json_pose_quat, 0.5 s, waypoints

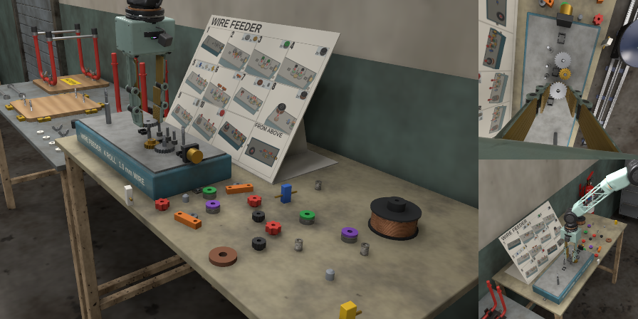R 820 392 964, 0 7 -100, -100 -4 0, 44. Base. Camera 309 -644 1308, 57 73 -38, 79 -61 1
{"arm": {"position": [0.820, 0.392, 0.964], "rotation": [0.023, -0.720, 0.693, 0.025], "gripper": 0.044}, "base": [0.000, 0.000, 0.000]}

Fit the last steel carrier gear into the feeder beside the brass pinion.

{"arm": {"position": [0.820, 0.392, 0.932], "rotation": [0.024, -0.720, 0.693, 0.025], "gripper": 0.035}}
